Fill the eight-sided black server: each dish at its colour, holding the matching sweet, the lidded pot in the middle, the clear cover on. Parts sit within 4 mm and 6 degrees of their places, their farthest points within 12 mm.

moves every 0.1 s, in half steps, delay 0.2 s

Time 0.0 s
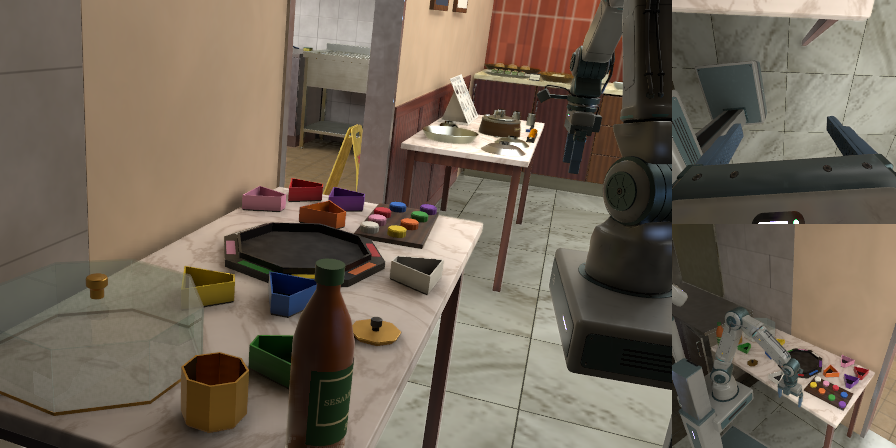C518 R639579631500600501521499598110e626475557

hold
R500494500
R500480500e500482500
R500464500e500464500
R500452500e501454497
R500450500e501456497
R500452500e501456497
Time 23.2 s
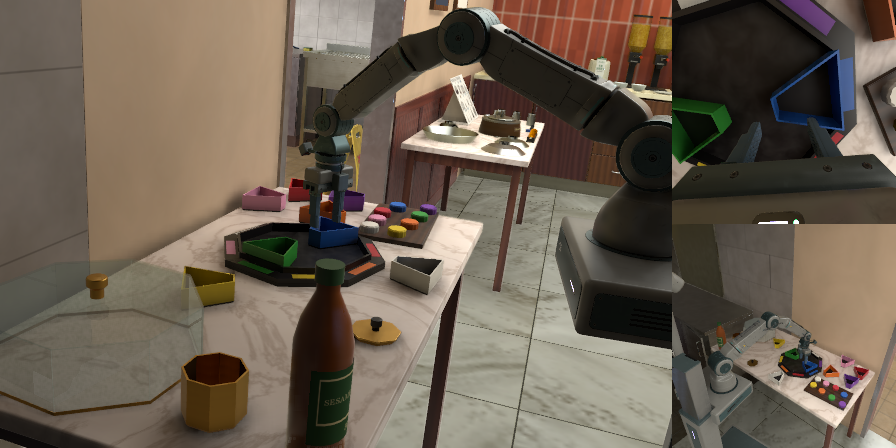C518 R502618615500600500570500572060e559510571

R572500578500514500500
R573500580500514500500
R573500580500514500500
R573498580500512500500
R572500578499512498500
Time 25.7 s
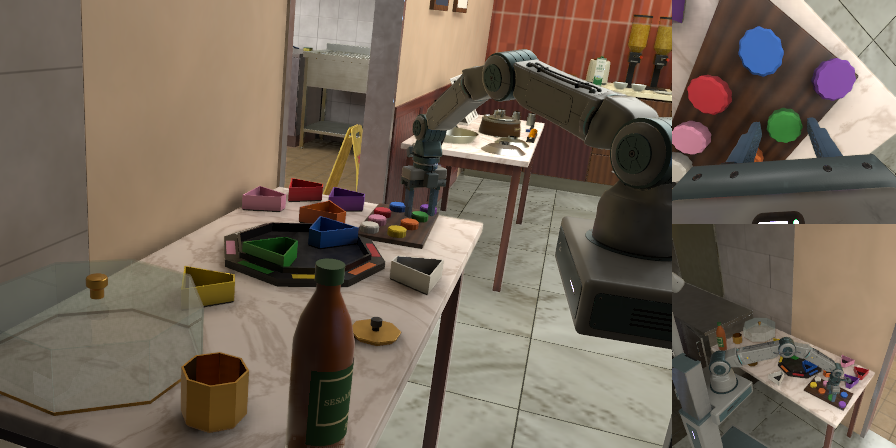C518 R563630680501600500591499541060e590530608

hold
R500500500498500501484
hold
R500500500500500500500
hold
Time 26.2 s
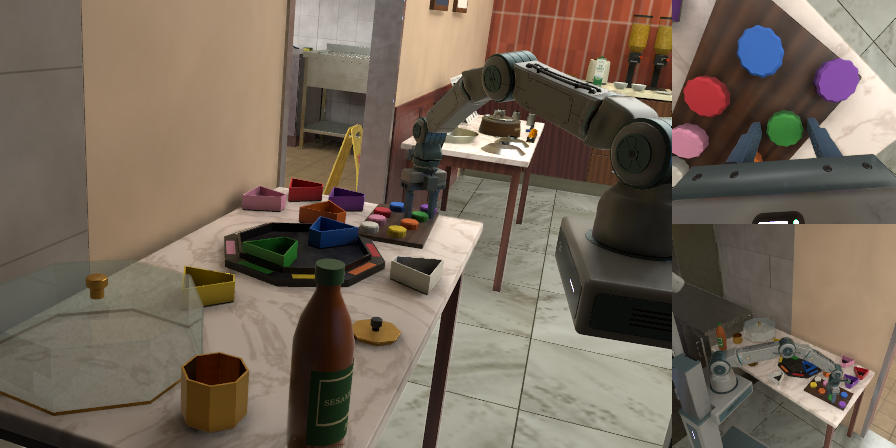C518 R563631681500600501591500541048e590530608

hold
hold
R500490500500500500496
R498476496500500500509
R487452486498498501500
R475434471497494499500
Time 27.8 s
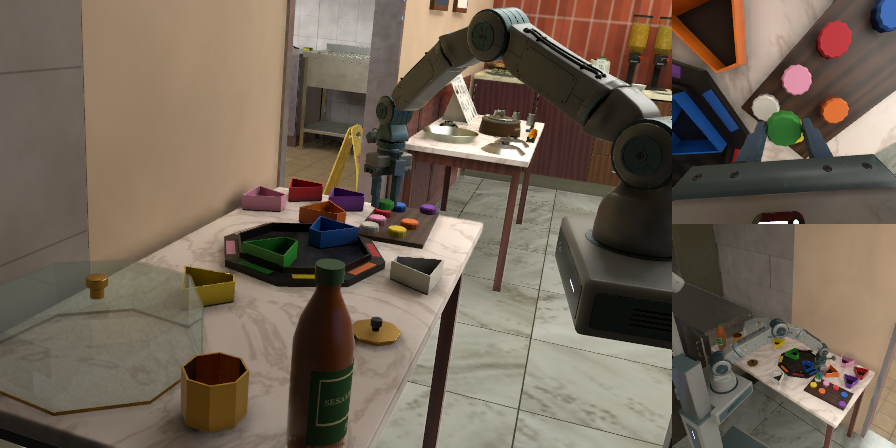C518 R534616649500600500583500556045e576509590

R428500422500488500500
R428500422500488500500
R427500420500488500500
R427500420500486500500
R428498422500486500500
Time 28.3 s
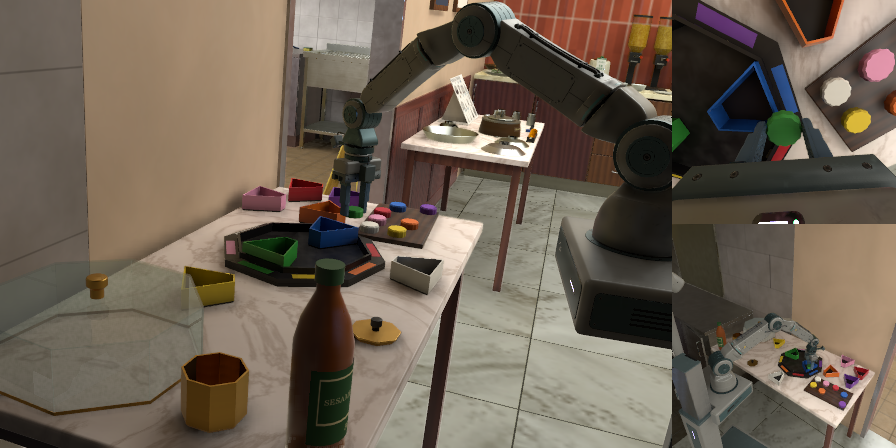C518 R514616628500600500575500566045e566507578

R428498422500486500500
R427500420500488500500
R427502420498488501500
R427500420498488501500
R431500423500488500500
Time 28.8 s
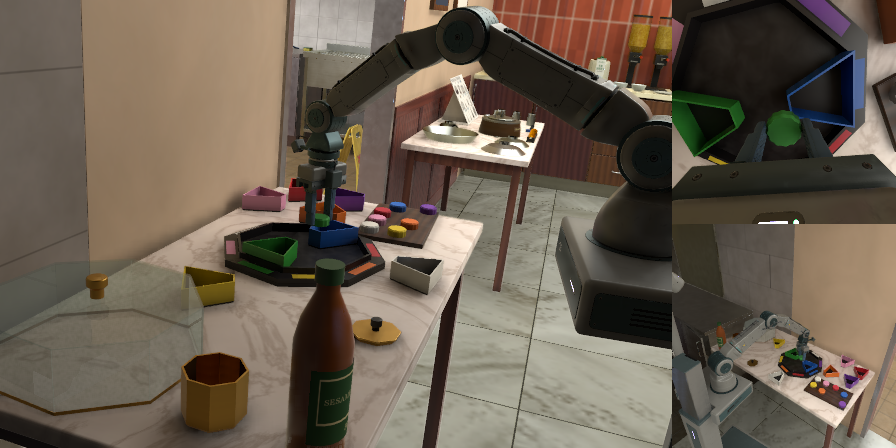C518 R495616607501600500566499575045e556510566

R439506432500488500500
R450512447501490502500
R469516467
R487518486500498500500
R496512495
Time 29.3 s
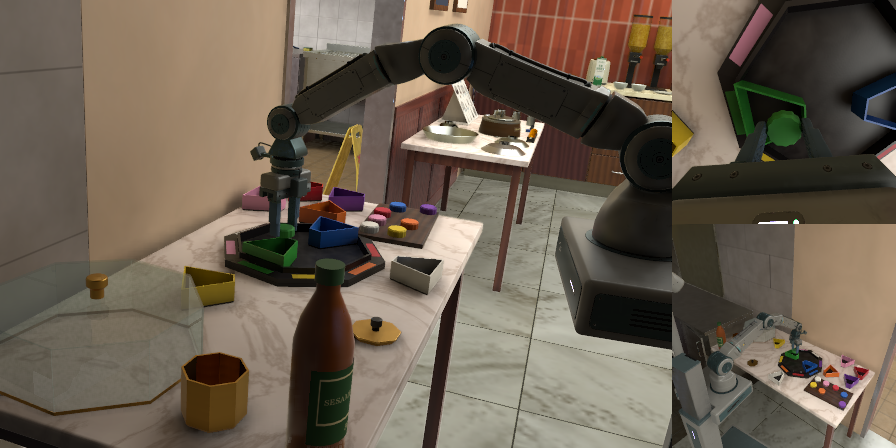C518 R476618587500600500558500582045e548520556

hold
hold
hold
hold
R501506502
R502516504501500502500
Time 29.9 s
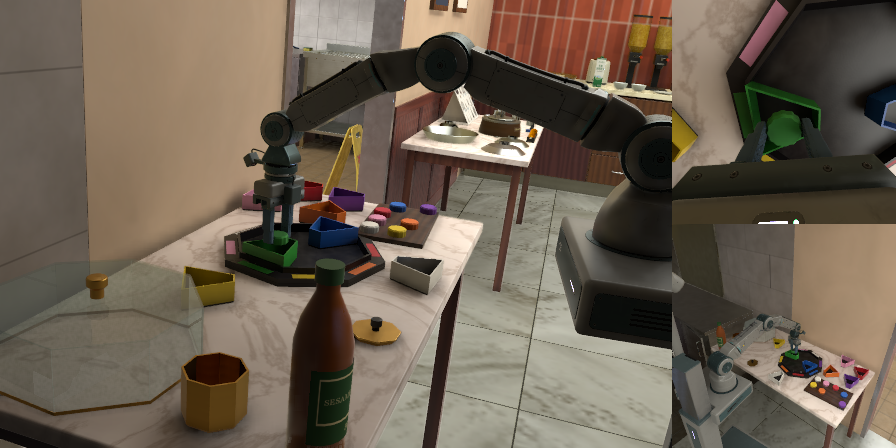C518 R475620586500600500557500582045e547522556

R502524504
R500528500
R500532500
R500532500
R498524501
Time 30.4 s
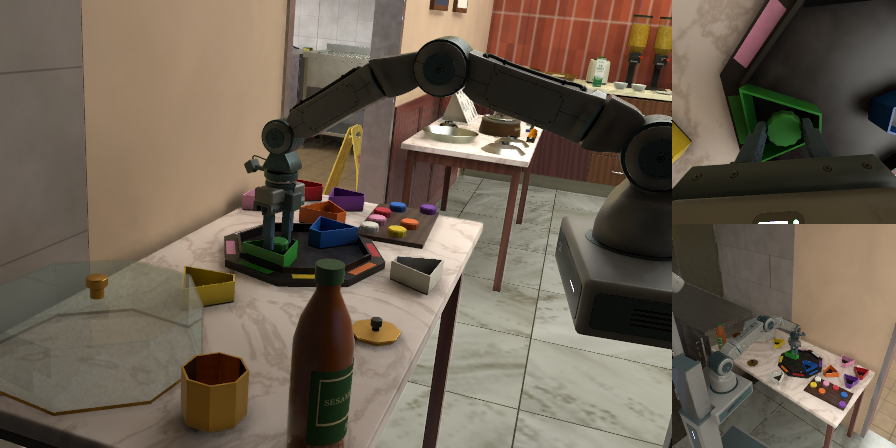C518 R475625586500600500557500582045e547524556

R500516500
R500512500
R500508500500500500510
R500502500500500500504
hold
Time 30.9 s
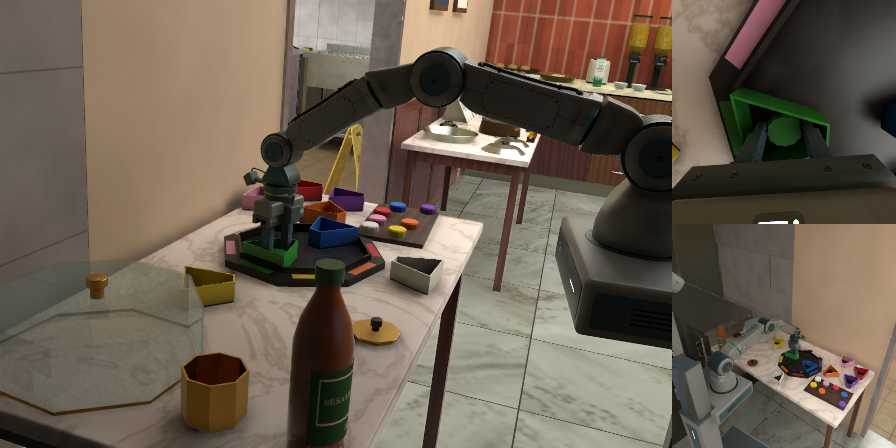C518 R475631586500600500557500582045e546529557

hold
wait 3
R500490500
R500476500
R500454500
R502440499
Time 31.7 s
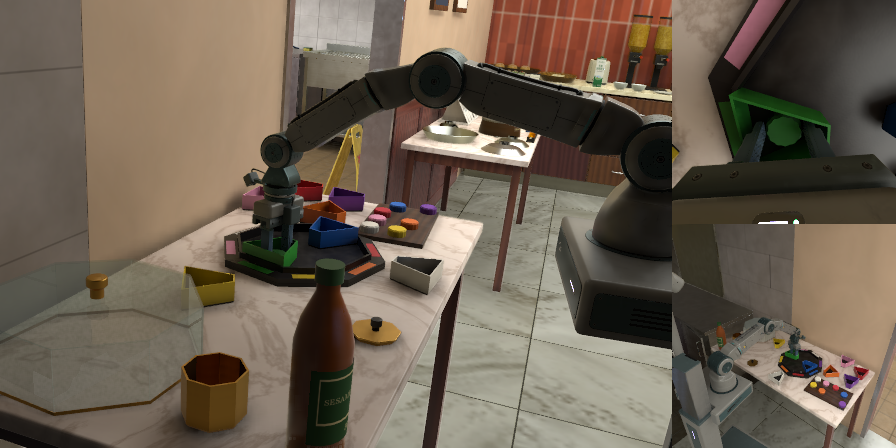C518 R475631586500600500557500582049e546528557

R502450499
R506470500500502500540
R521488498499512498540
R538496497499520498540
R554498495500528500520
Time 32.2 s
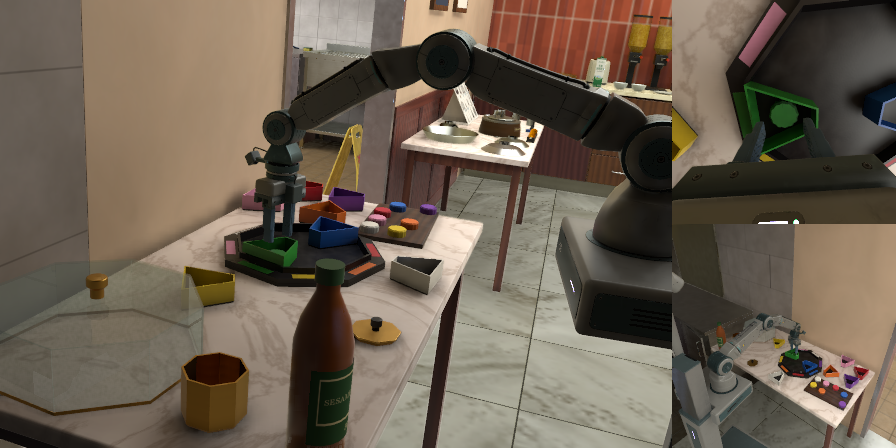C518 R476619586499600500558500582062e548520556

R565498494500534500500
R569498495500538500500
R569500495500538500500
R571500494500536500500
R571500494499536498500
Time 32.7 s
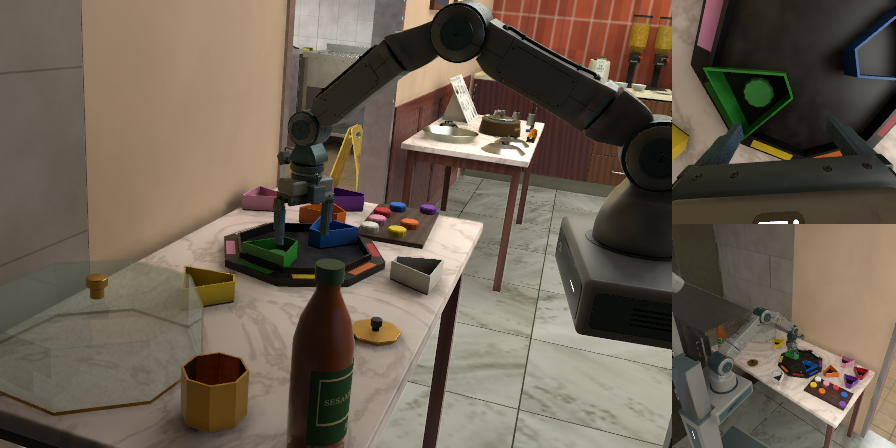C518 R490618585499600500578500563110e553507553

R571498494499538498500
R569500495502538499500
R569500495502536499500
R569500493499536498500
R569498495499538498500
